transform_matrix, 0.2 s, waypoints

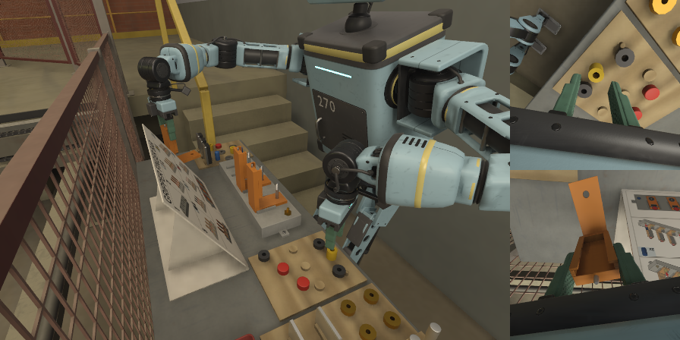R 610 -221 185, 0 1 -100, -29 96 1, 50. L 322 314 67, -1 1 -100, 86 50 0, 39. Base. Camera 660 675 546, -32 -79 -52, -92 39 -4
right matrix: -0.958 -0.288 0.002 0.610 -0.288 0.958 0.006 -0.221 -0.004 0.005 -1.000 0.185; gripper: 0.050
left matrix: -0.503 0.864 -0.005 0.322 0.864 0.503 0.007 0.314 0.008 -0.001 -1.000 0.067; gripper: 0.039
base: 0.000 0.000 0.000

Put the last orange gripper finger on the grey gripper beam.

right matrix: -0.960 -0.279 -0.004 0.565 -0.279 0.960 0.010 -0.198 0.001 0.011 -1.000 0.199; gripper: 0.040
left matrix: -0.503 0.865 -0.005 0.322 0.864 0.503 0.007 0.314 0.009 -0.001 -1.000 0.067
